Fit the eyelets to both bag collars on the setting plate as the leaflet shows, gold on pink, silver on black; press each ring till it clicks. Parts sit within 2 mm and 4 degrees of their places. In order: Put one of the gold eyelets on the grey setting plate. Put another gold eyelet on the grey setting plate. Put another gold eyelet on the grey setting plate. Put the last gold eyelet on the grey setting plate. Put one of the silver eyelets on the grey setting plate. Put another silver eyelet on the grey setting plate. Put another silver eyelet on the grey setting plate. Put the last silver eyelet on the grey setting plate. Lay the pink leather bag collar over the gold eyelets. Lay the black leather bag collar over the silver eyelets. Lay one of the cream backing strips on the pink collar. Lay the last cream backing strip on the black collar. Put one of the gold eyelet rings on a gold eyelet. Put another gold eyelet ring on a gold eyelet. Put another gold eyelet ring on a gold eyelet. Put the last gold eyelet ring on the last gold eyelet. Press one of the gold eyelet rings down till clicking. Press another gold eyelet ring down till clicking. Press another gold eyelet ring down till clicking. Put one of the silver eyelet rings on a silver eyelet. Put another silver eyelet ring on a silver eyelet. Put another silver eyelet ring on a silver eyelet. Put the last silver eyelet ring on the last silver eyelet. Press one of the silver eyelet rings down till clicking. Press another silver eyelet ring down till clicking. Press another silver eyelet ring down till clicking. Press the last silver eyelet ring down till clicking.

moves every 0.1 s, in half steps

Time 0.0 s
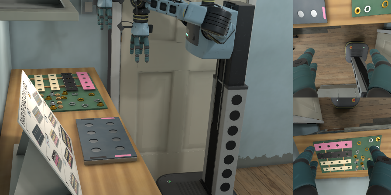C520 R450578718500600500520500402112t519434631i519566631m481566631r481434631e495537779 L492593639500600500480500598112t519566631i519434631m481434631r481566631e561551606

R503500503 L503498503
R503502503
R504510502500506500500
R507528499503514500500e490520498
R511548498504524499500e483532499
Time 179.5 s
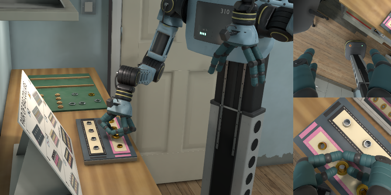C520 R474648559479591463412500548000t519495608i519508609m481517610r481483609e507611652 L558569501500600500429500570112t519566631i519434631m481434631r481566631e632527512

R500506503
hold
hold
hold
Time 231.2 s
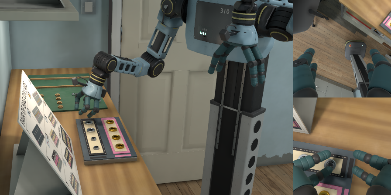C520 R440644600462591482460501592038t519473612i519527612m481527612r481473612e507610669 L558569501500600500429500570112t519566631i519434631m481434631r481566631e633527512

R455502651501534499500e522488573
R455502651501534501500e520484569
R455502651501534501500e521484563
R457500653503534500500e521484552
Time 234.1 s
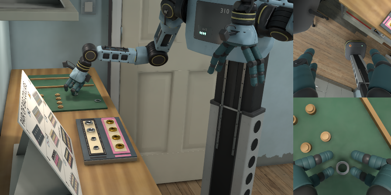C520 R415653682459591509521500598029t519478609i519523609m481523609r481477609e513603692 L557569501500600500429500570112t519566631i519434631m481434631r481566631e632526512

R501508501i500494500m500495500r500506500
Rt500505500i500495500m500495500r500505500
R501500501t500505500i500495500m500495500r500505500
Rt500505500i500495500m500501500r500500499
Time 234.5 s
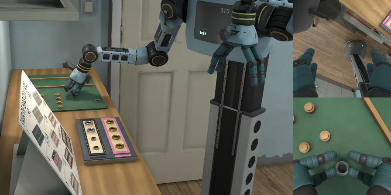C520 R415654682459591509521500598017t519484609i519517609m481519609r481481610e513603691 L558569501500600500429500570112t519566631i519434631m481434631r481566631e632526512

Rt500505500i500495500m500501500
Rt500505500i500495500r500499500
Rt500505500i500495500
Rt500505500i500495500
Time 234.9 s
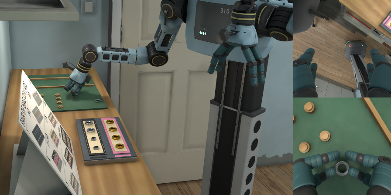C520 R416654682459591509521500598005t519490609i519512609m481520609r481480609e513603691 L557569501500600500429500570112t519566631i519434631m481434631r481566631e632526512

Rt500505500i500495500
Rt500505500i500495500
Ri500495500
Rt500500499i500498498m500497498r500503498
R501498501
R501496501t500501498i500498497m500496498r500504498
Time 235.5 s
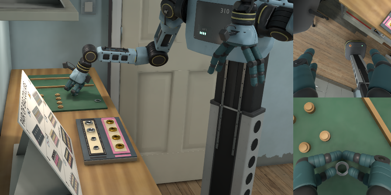C520 R415654682459591509521500598000t519494609i519507609m481519608r481481608e513603691 L557569501500600500429500570112t519566631i519434631m481434631r481566631e632526512

R501494501t500502499m500497499
R501492501i500498499r500503500
R501490501m500498500
R501488499
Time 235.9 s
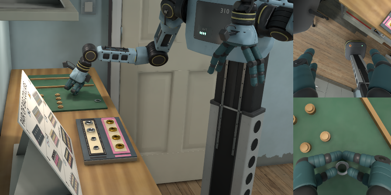C520 R415653682459591509521500598000t519494608i519507609m481518608r481483609e513603692 L557569501500600500429500570112t519566631i519434631m481434631r481566631e632526512

R503480494r500502499
R506470489500498500500
R509466478
R514468462500496500500e500500503
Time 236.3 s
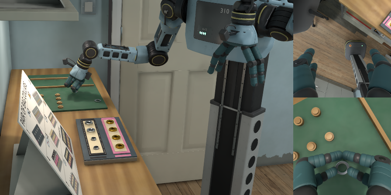C520 R416649680459591508520500598000t519494608i519507609m481517609r481483609e513603692 L557569501500600500429500570112t519566631i519434631m481434631r481566631e632526512

R517474443500494500500e500502497
R524482426500490500500
R527488415500490500500
R529494408499488499500
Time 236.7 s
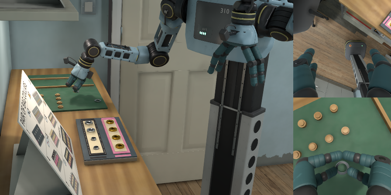C520 R420645668458591507516500599000t519494608i519507609m481517609r481483609e514604691 L557569501500600500429500570112t519566631i519434631m481434631r481566631e632526512

R530496403499488499500
R530498403497488500500e497512476
R530498403499488501500e494510476
R530498403499488501500e491512473
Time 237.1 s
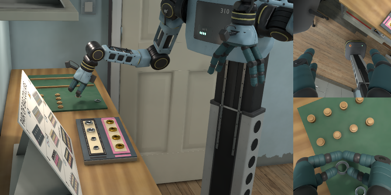C520 R425645651458591504509500600000t519494608i519507609m481517609r481483609e514606686 L557569501500600500429500570112t519566631i519434631m481434631r481566631e632526512

R530498403500488500500e490512466
R530498403499488499500e489512461
R530500403499488499500e487512460
R530500403499488499500e487512457
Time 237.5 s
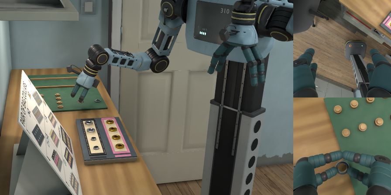C520 R430645634458591501502500600000t519494608i519507609m481517609r481483609e512608680 L557569501500600500429500570112t519566631i519434631m481434631r481566631e632526512

R532500402499488501500e487510454
R530498403499488501500e486510453
R530498403497488500500e486508450
R530498403499488499500t500501500
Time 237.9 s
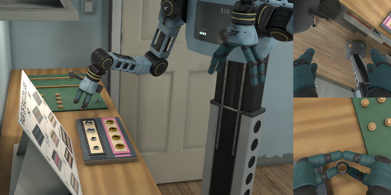C520 R435645617458591498495500600000t519494608i519507609m481517609r481483609e510610672 L558569501500600500429500570112t519566631i519434631m481434631r481566631e632527512

R530498403499488499500
R531500405500488500500
R530498403499488501500t500501499
R530498403499488501500t500501500i500498500m500496501r500504501
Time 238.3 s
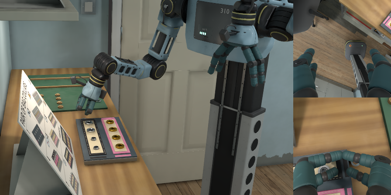C520 R440645600458591495488500599000t519494609i519507609m481516608r481485608e508611662 L558569501500600500429500570112t519566631i519434631m481434631r481566631e632526512

R530498403497488500500e488496440
R531498405499488499500m500496501r500504501
R530498406499488499500m500496501r500504501
R530498406499488499500m500495500r500505500
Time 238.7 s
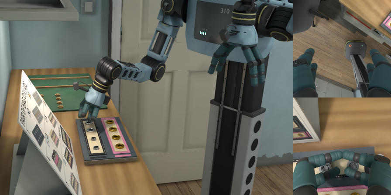C520 R445645582459591493481500598000t519494610i519507610m481512609r481489609e507610651 L558569501500600500429500570112t519566631i519434631m481434631r481566631e633526512

R529500408499488501500m500495500r500505500
R527500412499488501500i500500499m500495500r500505500
R525500422499490501500t500500499i500499499m500499500r500501500
R522502433497492500500t500502498i500497497m500498498r500501498
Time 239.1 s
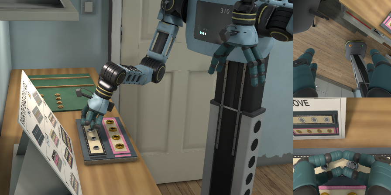C520 R450645567459591490475499597000t519494609i519508610m481507610r481493609e506608639 L558569501500600500429500570112t519566631i519434631m481434631r481566631e633526512

R519504444497492500500r500501498
R514504454t500502499e493488469
R509502472m500499499
R503500489
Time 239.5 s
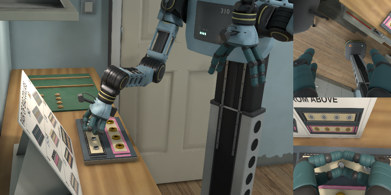C520 R452646557460591488472500596000t519495609i519507609m481507608r481493608e506606634 L558569501500600500429500570112t519566631i519434631m481434631r481566631e633527512

hold
Rt500501499
hold
R500498503500498500500
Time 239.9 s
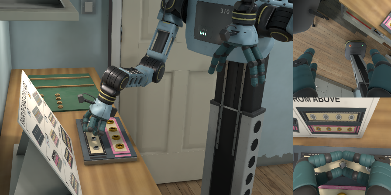C520 R453646557460591488472500596000t519494609i519507609m481507608r481493608e506606633 L558569501500600500429500570112t519566631i519434631m481434631r481566631e633527512

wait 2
R500500503t500501499
Ri500498498
hold
R498500504
hold
Rt500500499i500498499
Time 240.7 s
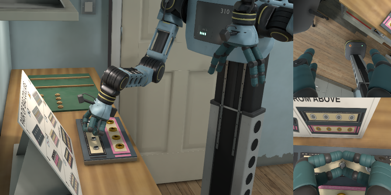C520 R452646557460591488471500596000t519494608i519507609m481507608r481493608e506606634 L558569501500600500429500570112t519566631i519434631m481434631r481566631e633527512

hold
hold
R498486516500494500500t500499501i500501500m500501500r500499500
R495474530499486501500t500490503i500509502m500509502r500491502
R485480563497468506500t500481503i500519503m500517503r500483503
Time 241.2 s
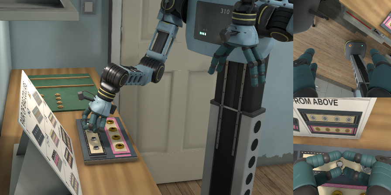C520 R452643560460590485466501594006t519489610i519511610m481511609r481489609e505607636 L558569501500600500429500570112t519566631i519434631m481434631r481566631e633527512

R478494594496452507500t500479503i500520503m500519503r500481503
R472506619494438508500t500486501
R470508629494432508500t500494500e479498668
R469508633494428508500i500503500
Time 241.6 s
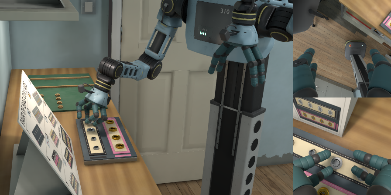C520 R447644579464588468435501576039t519472612i519528612m481527612r481473612e503610659 L558569501500600500429500570112t519566631i519434631m481434631r481566631e633527512

R469508631491428508500
R469508628490428507500t500499500
R471512621490432507500t500500501i500499500
R474516601491444505500t500500501i500499500
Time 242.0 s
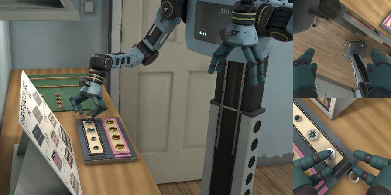C520 R442646600477584451410501543039t519472612i519527612m481527612r481473612e500602686 L558569501500600500429500570112t519566631i519434631m481434631r481566631e632527512

R479520577493458504500t500501500i500499500
R486516546496476501500t500500499i500501500
R494508522i500501500
hold
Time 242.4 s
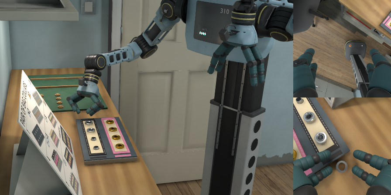C520 R440649607484583446404501529039t519473612i519528612m481527612r481473612e499596695 L557569501500600500429500570112t519566631i519434631m481434631r481566631e632527512

hold
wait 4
R503498500
hold
hold
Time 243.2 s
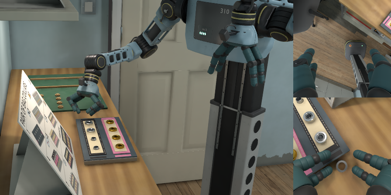C520 R440648608484583447404501529038t519473611i519528612m481527612r481473612e499596695 L557569501500600500429500570112t519566631i519434631m481434631r481566631e632527512

hold
R503510500t500503498i500497498m500497498r500503498
R503522497
R503530497t500503498i500497498m500497498r500503498
R503530500t500503499i500497499m500497499r500503499
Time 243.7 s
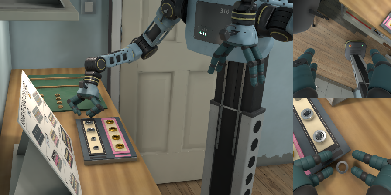C520 R440652607484583447404501529033t519476610i519525610m481525610r481475610e499597694 L557569501500600500429500570112t519566631i519434631m481434631r481566631e632527512

R503524500t500504499i500497499m500497499r500503499
R501514501t500505500i500497499m500496499r500504499
R501506501t500505500i500494499m500495499r500505499
Rt500505500m500495500r500505500
